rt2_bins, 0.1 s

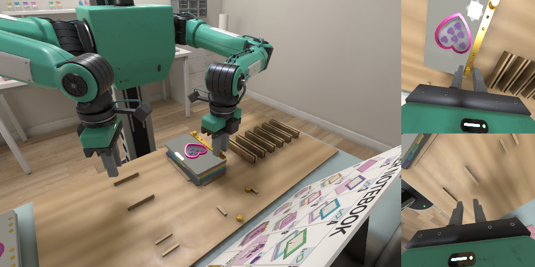R 585 -285 120, 1 0 -100, 85 -52 1, 24. L 640 -9 73, -1 0 -100, -13 99 0, 22. Base. Camera 996 -348 449, -67 50 -55, 60 80 0

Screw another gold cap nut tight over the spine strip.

0 128 128 128 128 128 128 200 128 128 128 128 128 128 254 128 128 128
